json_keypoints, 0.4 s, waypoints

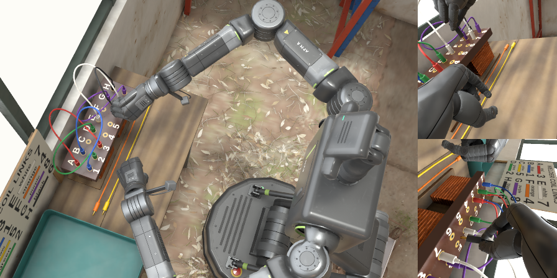R 653 -54 196, 79 -3 -62, 4 100 0, 0, tips 14 38 125, 16 56 127, 6 44 67, -10 42 59, -22 41 53. L 522 72 91, -8 -31 -95, -69 70 -17, 8, tips 15 -31 124, 15 -63 125, 7 -44 74, -10 -40 66, -22 -39 60. Base. Camera 341 439 1509, 1 -35 -94, -94 -32 10
{"right": {"points": [558.6, -50.4, 269.9, 652.6, -64.0, 195.9, 653.4, -44.0, 195.8], "thumb": [14.2, 38.3, 125.2], "index": [15.9, 55.5, 126.6], "middle": [6.4, 44.5, 66.6], "ring": [-10.0, 41.6, 59.4], "little": [-21.8, 40.5, 53.4]}, "left": {"points": [531.5, 108.5, 204.7, 512.8, 81.5, 88.5, 532.1, 62.0, 93.2], "thumb": [14.9, -30.6, 124.4], "index": [15.3, -63.1, 125.4], "middle": [6.6, -43.7, 74.1], "ring": [-10.1, -40.3, 65.7], "little": [-21.7, -39.0, 59.8]}, "base": [0.0, 0.0, 0.000]}

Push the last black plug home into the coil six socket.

{"right": {"points": [563.7, -50.8, 257.8, 657.5, -64.5, 183.6, 658.3, -44.5, 183.6], "thumb": [15.3, 48.4, 122.2], "index": [17.4, 46.5, 123.9], "middle": [6.4, 44.4, 66.2], "ring": [-10.0, 41.7, 59.6], "little": [-21.5, 40.5, 53.4]}, "left": {"points": [536.2, 92.1, 211.7, 516.8, 75.6, 93.6, 532.3, 52.4, 97.6], "thumb": [15.5, -31.0, 124.9], "index": [15.6, -63.5, 125.8], "middle": [6.6, -43.2, 73.7], "ring": [-10.2, -40.6, 65.2], "little": [-21.3, -39.5, 59.4]}, "base": [0.1, 0.0, 0.000]}
